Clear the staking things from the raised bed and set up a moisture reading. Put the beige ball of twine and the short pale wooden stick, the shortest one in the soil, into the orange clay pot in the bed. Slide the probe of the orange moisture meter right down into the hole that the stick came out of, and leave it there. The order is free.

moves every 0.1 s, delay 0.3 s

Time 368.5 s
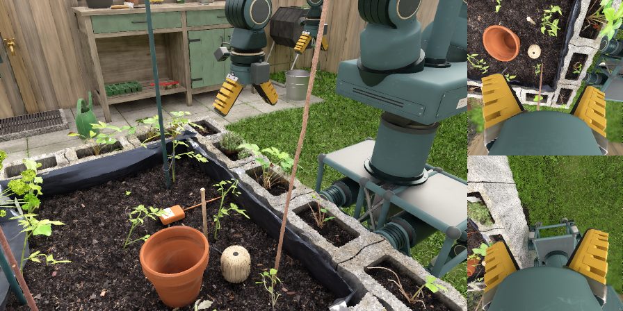C529 R574563569500600500585500552087e620446548 L506562411500600500585500552087e543441434

hold
L500507499500501500500
L499519497500503500500
L498534495500505500500
L497544494500506500500
L497550493500507500500
L497552492500508500500
L497553491500508500500
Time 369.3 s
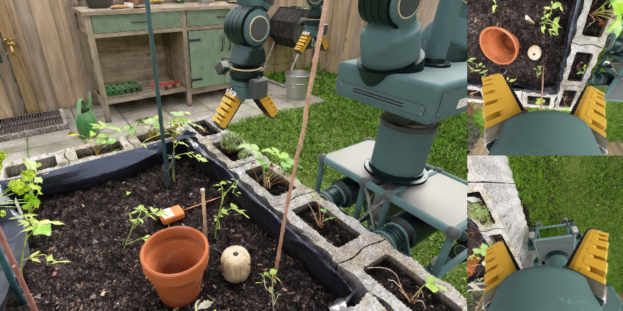C529 R574563569500600500585500552087e620446548 L506572410500600500588500548087e538445432

L498553491500507501500
L499553490500506501500
L500554489500505501497
L501552489499505500500
L502553488499504500500
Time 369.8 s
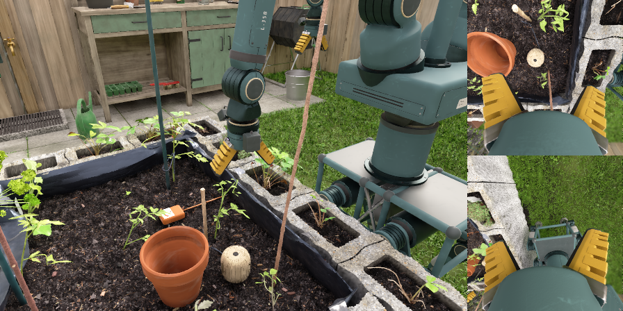C529 R574563569500600500585500552087e620446548 L504599405500600500593500536087e525467420

L502552487500504500500
L503551486500503501500
L503546488500503501500
L502539490
L501529493500502500500
